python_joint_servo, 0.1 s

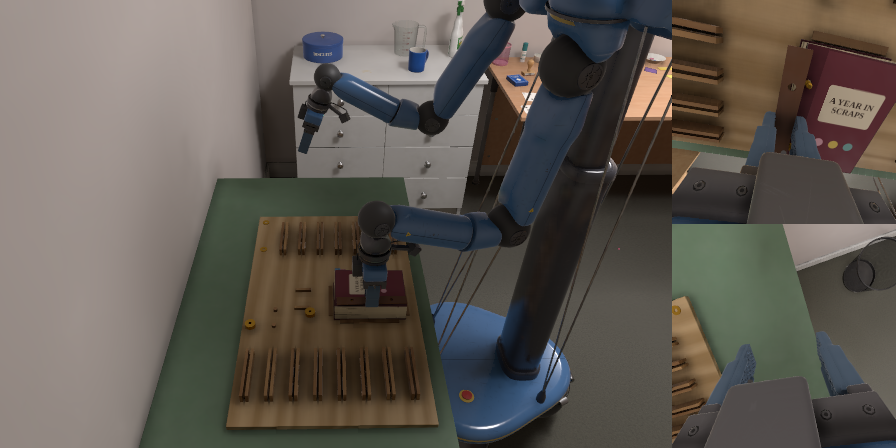R joints 8 18 98 0 -98 0, 593 -288 164, 31 -4 -95, -14 -99 0, 70. L joints 14 2 109 0 -111 -14, 429 302 98, 0 0 -100, 0 -100 0, 21. Torso joints 739. Base. Camera 525 1143 973, -1 -79 -62, -100 2 0
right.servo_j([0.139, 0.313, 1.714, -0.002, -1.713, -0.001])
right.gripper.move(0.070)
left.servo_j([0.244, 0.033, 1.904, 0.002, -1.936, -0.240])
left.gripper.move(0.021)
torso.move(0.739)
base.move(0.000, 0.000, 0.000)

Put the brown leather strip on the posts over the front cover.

right.servo_j([0.140, 0.314, 1.712, -0.001, -1.712, -0.001])
left.servo_j([0.208, 0.029, 1.906, 0.001, -1.934, -0.214])
left.gripper.move(0.000)
